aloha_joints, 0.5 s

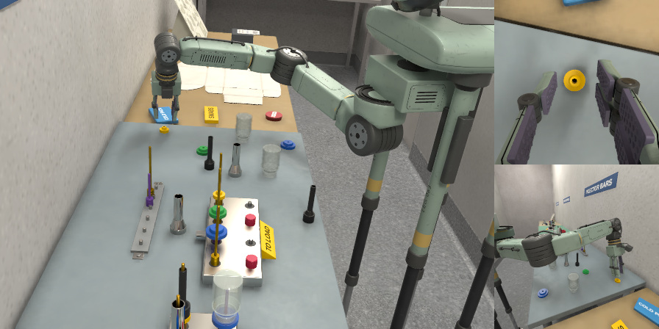R joints 74 101 -85 77 79 -99 -87, 713 -423 66, -1 -36 -93, -100 3 0, 42. Torso joints 606. Base. Camera 883 1099 715, -25 -85 -47, -97 24 7
[1.287, 1.760, -1.486, 1.348, 1.372, -1.729, -1.513, 0.35, 0.606, 0.000, 0.000, 0.000]

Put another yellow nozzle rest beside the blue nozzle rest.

[1.286, 1.742, -1.495, 1.355, 1.357, -1.720, -1.496, 0.35, 0.606, 0.000, 0.000, 0.000]
